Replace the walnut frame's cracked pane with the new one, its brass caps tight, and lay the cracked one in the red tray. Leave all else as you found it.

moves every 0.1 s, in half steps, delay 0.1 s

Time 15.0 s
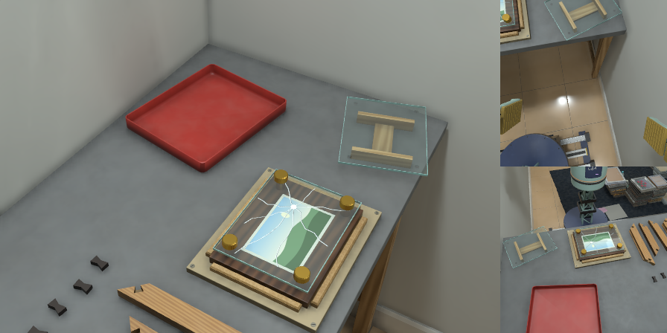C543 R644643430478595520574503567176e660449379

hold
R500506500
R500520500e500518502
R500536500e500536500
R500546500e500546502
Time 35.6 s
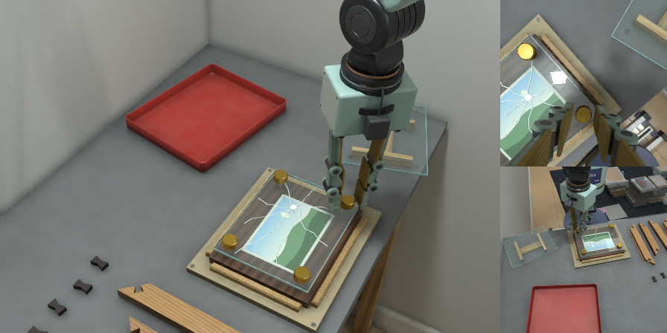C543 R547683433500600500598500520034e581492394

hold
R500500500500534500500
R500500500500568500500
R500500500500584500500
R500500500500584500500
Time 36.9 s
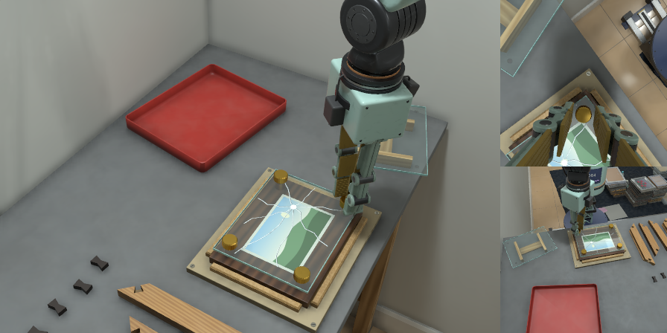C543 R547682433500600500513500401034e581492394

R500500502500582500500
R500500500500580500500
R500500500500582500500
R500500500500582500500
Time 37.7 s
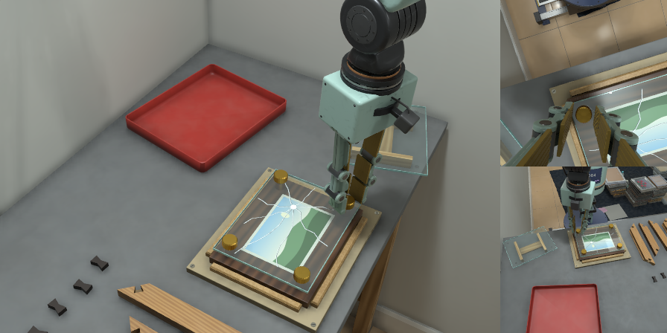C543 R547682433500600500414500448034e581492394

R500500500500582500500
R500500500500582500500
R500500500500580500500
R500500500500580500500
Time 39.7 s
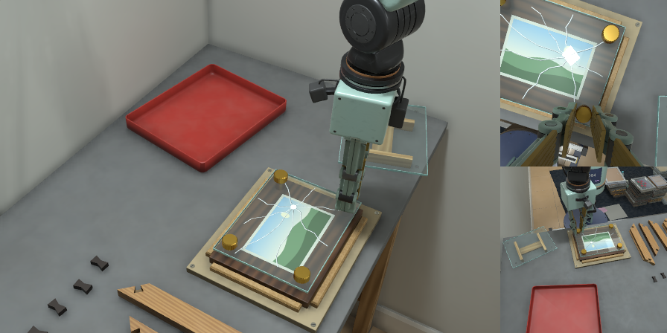C543 R547682433500600500533500595024e581492394

hold
R500500500500466500500
R500500500500432500500
R500500500500418500500
R500500500500418500500
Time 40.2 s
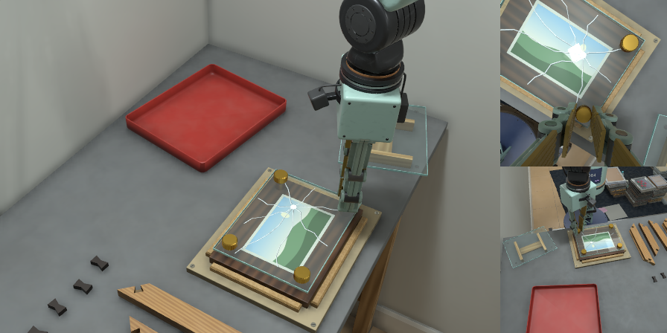C543 R547682433500600500493500600024e581492394

R500500500500418500500
R500500500500418500500
R500500500500418500500
R500500500500418500500
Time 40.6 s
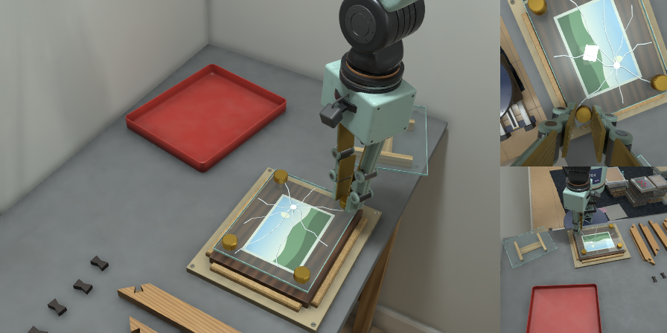C543 R547682433500600500437500577024e581492394

R500500500500418500500
R500500500500418500500
R500500500500418500500
R500500500500418500500
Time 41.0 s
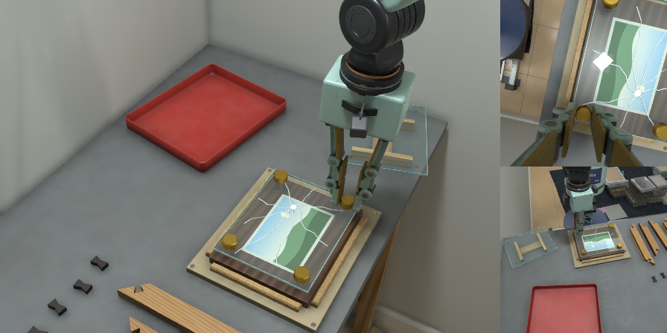C543 R547682433500600500404500526024e581492394

R500500500500418500500
R500500500500418500500
R500500500498418500500
R500500500498418500500
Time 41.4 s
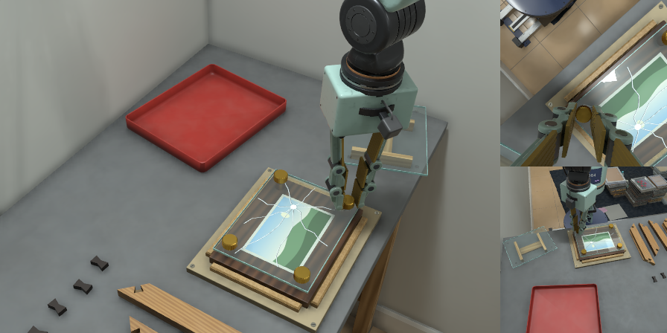C543 R547682433500600500406500466024e581492394

R500500500500418500500
R500500500502418502500
R500500500500418500500
R500500500498418498500
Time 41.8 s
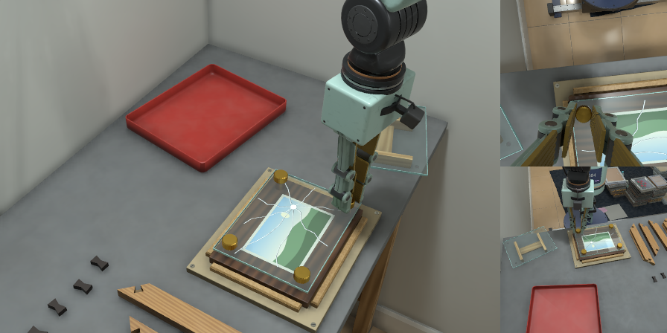C543 R547682433500600500443500418024e581492394

R500500500500418498500
R500500500500418502500
R500500500500418502500
R500500500500418500500
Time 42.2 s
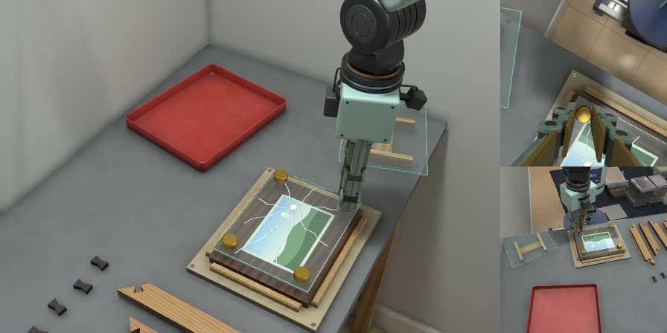C543 R547682433500600500501500400024e581492394

R500500500500418498500
R500500500500418500500
R500500500500418500500
R500500500500418500500
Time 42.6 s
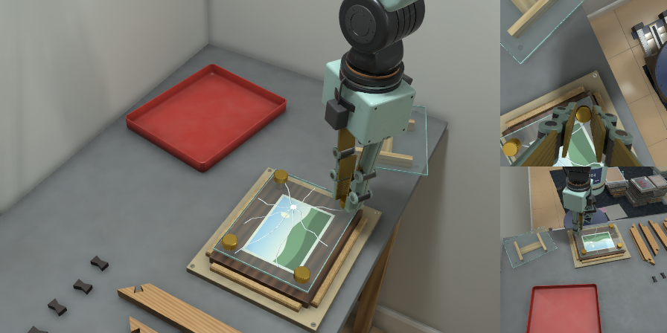C543 R547682433500600500559500419024e581492394

R500500500500418500500
R500500500500418500500
R500500500500418500500
R500500500500418500500
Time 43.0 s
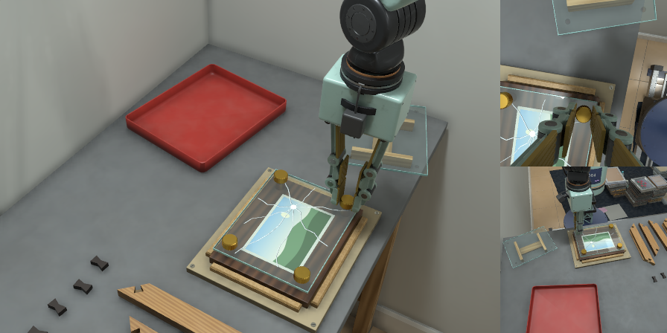C543 R547682433500600500595500468024e581492394

R500500500500418500500
R500500500500424500510
R500500500500452500500
hold
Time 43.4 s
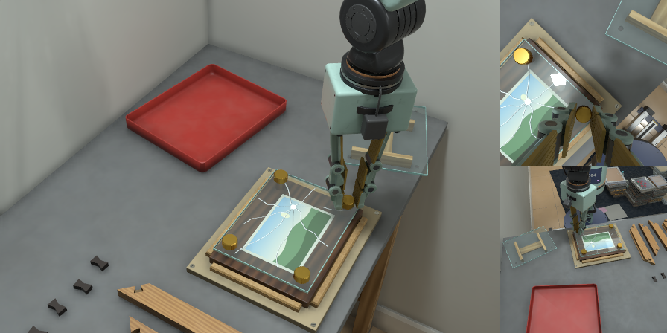C543 R547682433500600500598500519031e581492394

hold
hold
hold
R500500500500534500500
R500500500500568500500
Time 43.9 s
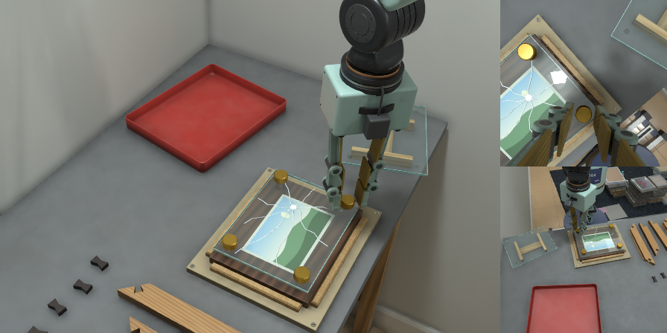C543 R547682433500600500599500517034e581492394

R500500500500582500500
R500500500500584500500
R500500500500582500500
R500500500500582500500
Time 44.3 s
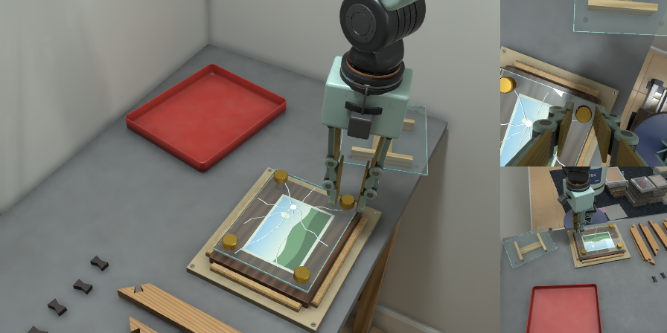C543 R547682433500600500590500457034e581492394

R500500500500582500500
R500500500500582500500
R500500500500582498500
R500500500500582498500
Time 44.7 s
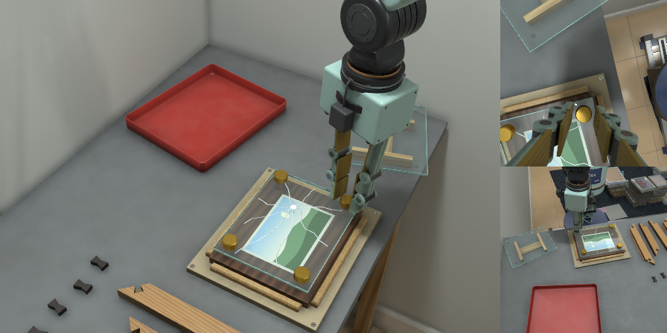C543 R547682433500600500549500413034e581492394

R500502500500582500500
R500500500500582500500
R500500500500580500500
R500500500500580500500
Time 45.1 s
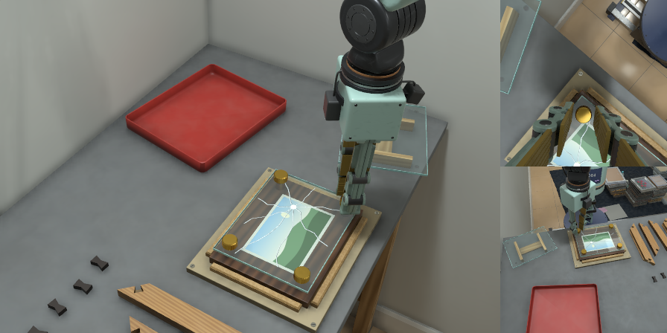C543 R547682433500600500490500401034e581492394

R500500500500582500500
R500500500500582500500
R500500500500582500500
R500500500500582500500
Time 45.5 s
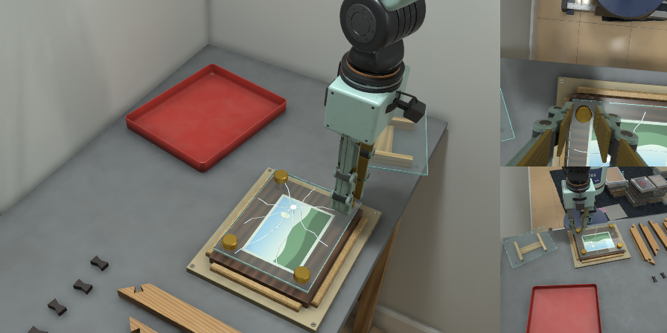C543 R547682433500600500434500425034e581492394

R500500500500582500500
R500500500500582500500
R500500500500582500500
R500500500500582500500
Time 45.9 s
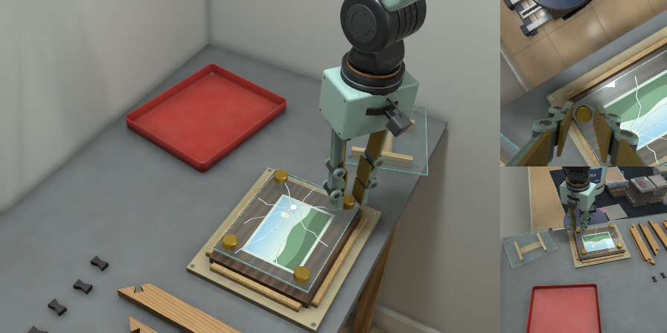C543 R547682433500600500403500477034e581492394

R500500500500582500500
R500500500500582500500
R500500500500582500500
R500500500500580500500
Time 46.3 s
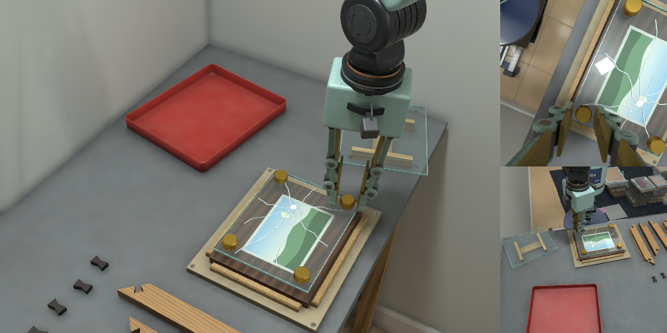C543 R547682433500600500407500537034e581492394

R500500500500582500500
R500500500500582500500
R500500500500582500500
R500500500500582500500
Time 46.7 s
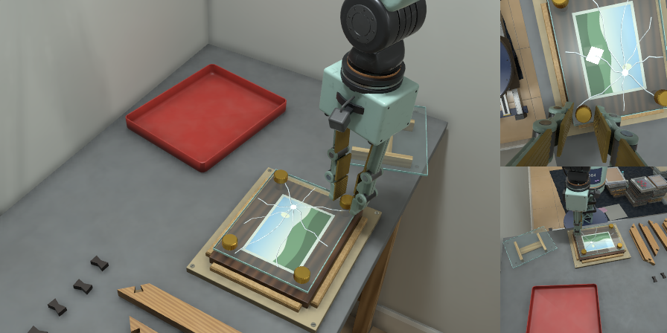C543 R547682433500600500440500580034e581492394

R500500500500582500500
R500500500500580500500
R500500500500582500500
R500500500500576500465
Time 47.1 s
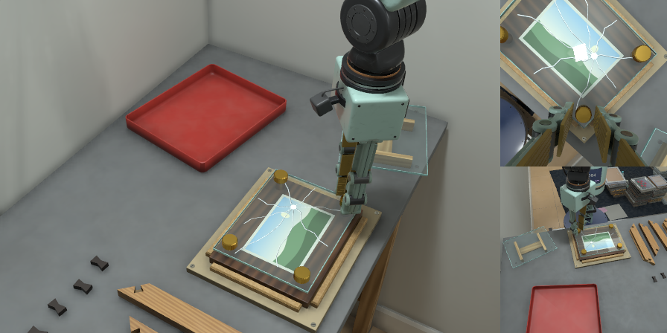C543 R547682433500600500496500600034e581492394

R500500500500548500500
hold
hold
hold
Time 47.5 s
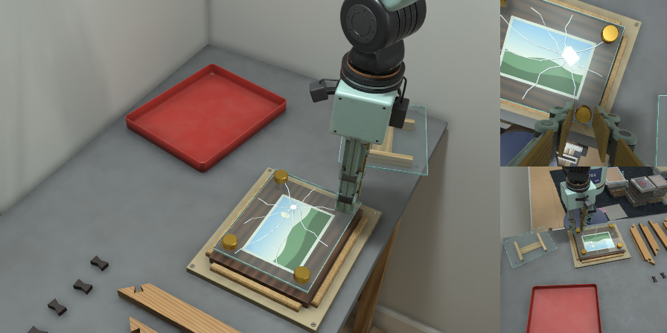C543 R547682433500600500533500595025e581492394

hold
hold
hold
R500500500500466500500
R500500500500432500500
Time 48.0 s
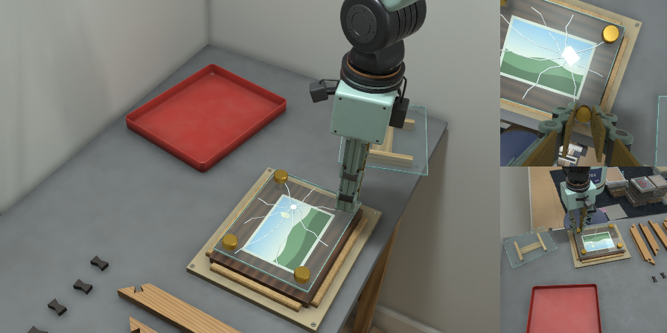C543 R547682433500600500532500595024e581492394

R500500500500418500500
R500500500500418500500
R500500500500418500500
R500500500500418500500
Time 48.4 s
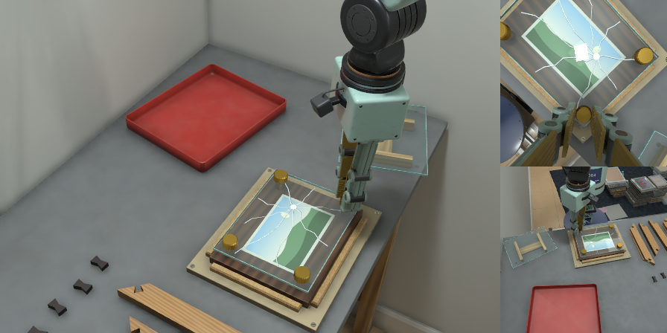C543 R547682433500600500470500595024e581492394

R500500500500418500500
R500500500500418500500
R500500500500418500500
R500500500500418500500
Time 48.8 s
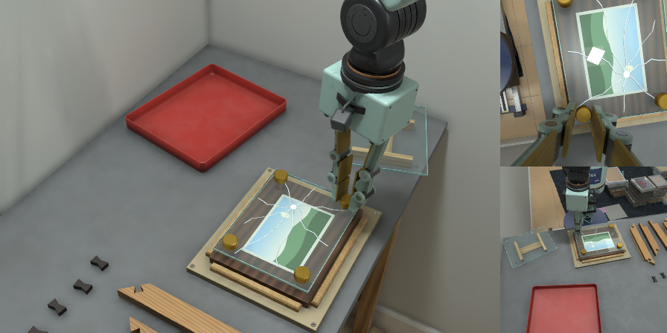C543 R547682433500600500420500561024e581492394

R500500500500418500500
R500500500500418500500
R500500498500418500500
R500500498500418500500
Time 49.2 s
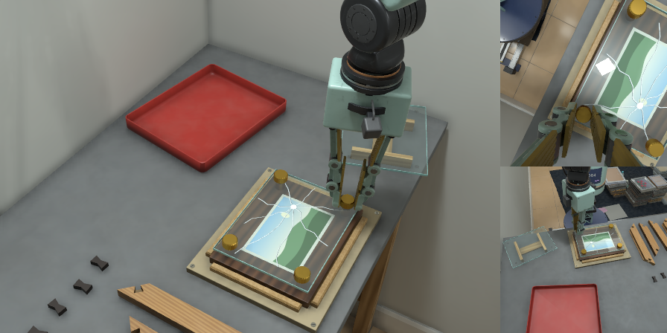C543 R547682433500600500400500504024e581492394

R500500500500418500500
R500500500500418500500
R500500500500418500500
R500500500500418500500
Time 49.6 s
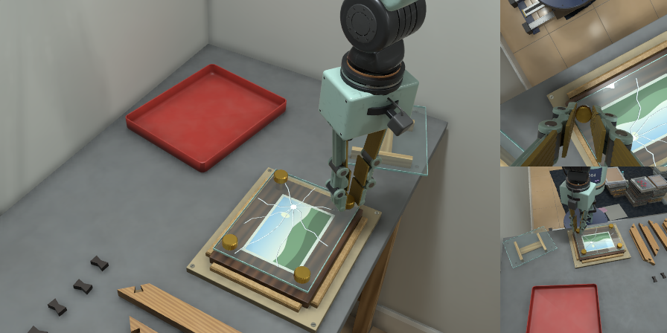C543 R547682433500600500412500452024e581492394

R500500500500418500500
R500500500500418500500
R500500500500418500500
R500500500500420500500
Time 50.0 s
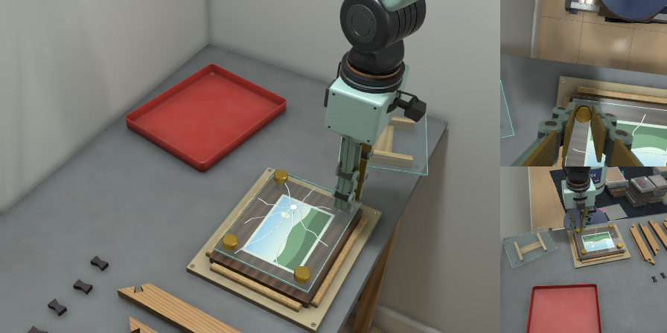C543 R547682433500600500464500407024e581492394

R500500500500418500500
R500500500500418500500
R500500500500418500500
R500500500500418500500
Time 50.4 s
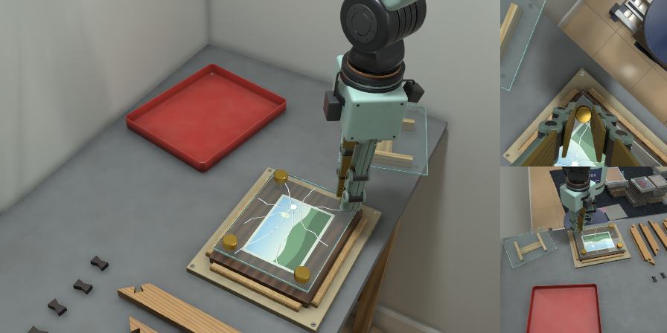C543 R547682433500600500524500403024e581492394

R500500500500418500500
R500500500500418500500
R500500500500418500500
R500500500500418500500
